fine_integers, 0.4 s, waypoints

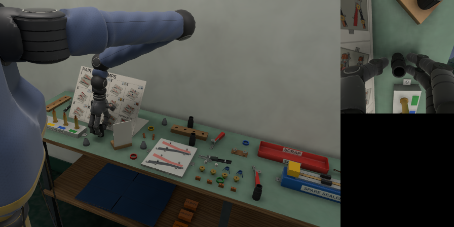R 545 -329 39, -3 3 -100, -86 52 4, 37, tips 0 -31 177, 15 30 178, -15 29 178. Base. Camera -735 -443 863, 85 -16 -49, -16 -99 6
54545,-32887,3851,15395,-27251,-568,3745,0,-3061,17685,1517,2951,17834,-1517,2918,17794,0,0,0

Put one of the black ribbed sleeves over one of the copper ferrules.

54547,-32884,3859,15394,-27250,-563,1901,0,-1998,17683,1517,1915,17835,-1517,2056,17793,2,8,1
